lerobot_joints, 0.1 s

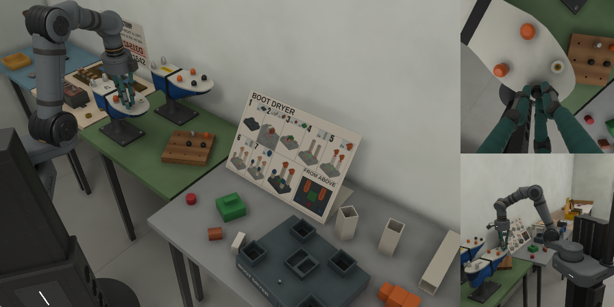R joints 74 -36 15 105 -20 71 97, 360 -353 247, 0 0 -100, 42 -91 0, 22. Torso joints 810. Base. Camera -900 -469 992, 75 -16 -65, -24 -97 -4
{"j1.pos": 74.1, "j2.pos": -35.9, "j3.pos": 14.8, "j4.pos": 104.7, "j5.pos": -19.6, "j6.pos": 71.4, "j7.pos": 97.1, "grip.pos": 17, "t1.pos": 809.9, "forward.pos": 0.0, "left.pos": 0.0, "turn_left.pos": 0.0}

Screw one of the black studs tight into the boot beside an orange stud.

{"j1.pos": 70.4, "j2.pos": -31.0, "j3.pos": 13.6, "j4.pos": 106.4, "j5.pos": -19.8, "j6.pos": 70.6, "j7.pos": 122.4, "grip.pos": 14, "t1.pos": 809.8, "forward.pos": 0.0, "left.pos": 0.1, "turn_left.pos": 0.0}
